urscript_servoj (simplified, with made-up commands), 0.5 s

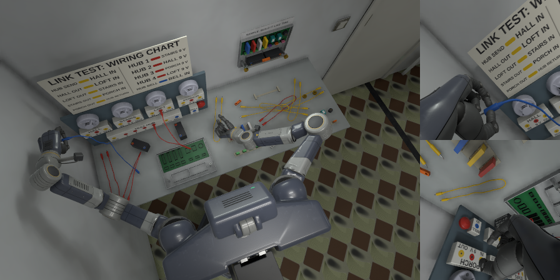R joints 46 98 -121 111 14 -32 -68, 565 -129 241, 97 26 0, -7 25 -97, 16, tips 15 25 124, 15 68 125, 7 44 74, -10 40 66, -22 39 60. L joints 48 83 -2 65 42 -94 -22, 572 515 532, 42 0 -91, -91 0 -42, 0, tips 18 -35 106, 19 -55 108, 7 -44 63, -10 -42 56, -22 -42 51. Torso joints 692. Base. Camera 21 84 1474, 34 -10 -93, -34 -94 -3
right: servoj([0.8086, 1.7040, -2.1106, 1.9433, 0.2419, -0.5589, -1.1852])
right: rq_move(211)
right: set_thumb([0.015, 0.025, 0.124])
right: set_index([0.015, 0.068, 0.125])
right: set_middle([0.007, 0.044, 0.074])
right: set_ring([-0.010, 0.040, 0.066])
right: set_little([-0.022, 0.039, 0.060])
left: servoj([0.8361, 1.4550, -0.0270, 1.1357, 0.7289, -1.6414, -0.3810])
left: rq_move(255)
left: set_thumb([0.018, -0.035, 0.106])
left: set_index([0.019, -0.055, 0.108])
left: set_middle([0.007, -0.044, 0.063])
left: set_ring([-0.010, -0.042, 0.056])
left: set_little([-0.022, -0.042, 0.051])
set_torso([0.692])
set_base([0.000, 0.000, 0.0000])

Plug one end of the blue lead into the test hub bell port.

right: rq_move(212)
right: set_thumb([0.015, 0.024, 0.124])
right: set_middle([0.006, 0.044, 0.075])
right: set_little([-0.021, 0.039, 0.059])
left: servoj([0.8332, 1.5772, -0.0223, 1.0317, 0.7272, -1.6559, -0.3710])
left: set_thumb([0.019, -0.048, 0.099])
left: set_index([0.021, -0.043, 0.100])
left: set_ring([-0.011, -0.042, 0.056])
left: set_little([-0.021, -0.041, 0.051])
set_base([0.000, 0.000, -0.0003])
